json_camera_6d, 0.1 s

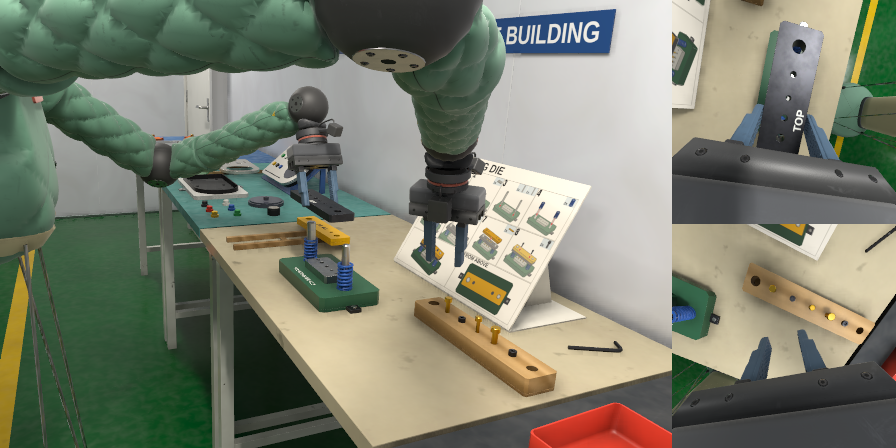R 179 52 965, 4 91 40, 88 16 -45, 38. L -35 -51 1263, 12 99 -10, -91 7 -40, 56. Base. Camera 1315, 4 -96 -26
{"right": {"position": [0.179, 0.052, 0.965], "rotation": [0.478, -0.373, 0.795, 0.877, 0.161, -0.452], "gripper": 0.038}, "left": {"position": [-0.035, -0.051, 1.263], "rotation": [0.388, -0.137, -0.912, -0.914, 0.074, -0.400], "gripper": 0.056}, "base": [0.000, 0.000, 0.000]}

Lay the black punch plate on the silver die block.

{"right": {"position": [0.220, 0.077, 0.944], "rotation": [0.409, -0.345, 0.845, 0.912, 0.139, -0.385], "gripper": 0.034}, "left": {"position": [-0.021, -0.035, 1.223], "rotation": [0.393, -0.148, -0.908, -0.910, 0.078, -0.407], "gripper": 0.046}, "base": [0.000, 0.000, 0.000]}
